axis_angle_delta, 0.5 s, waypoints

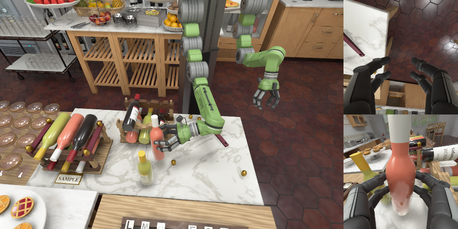R 541 -546 175, -24 -93 -29, -94 29 -17, 49, tips 18 -32 146, 18 33 146, -18 34 146, -18 -32 146. L 533 58 164, 38 -11 -92, 22 98 -3, 44, tips 18 30 146, 18 -30 146, -18 -30 147, -18 31 147. Base. Camera 979 -653 809, -64 25 -73, 36 93 0

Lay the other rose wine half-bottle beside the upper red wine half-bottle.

right position: -2.1 0.0 6.1; rotation: -0.01 -0.92 -0.39 22.1; gripper: 3.4; thumb: 0.0 3.8 -1.6; index: 0.0 -5.3 -2.8; middle: 0.0 -5.3 -2.7; ring: 0.0 5.2 -2.8
left position: 0.0 0.0 0.0; gripper: 4.4; index: 0.0 0.0 0.0; middle: 0.0 0.0 0.0; ring: 0.0 0.0 0.0
base: 0.0 0.0 0.0
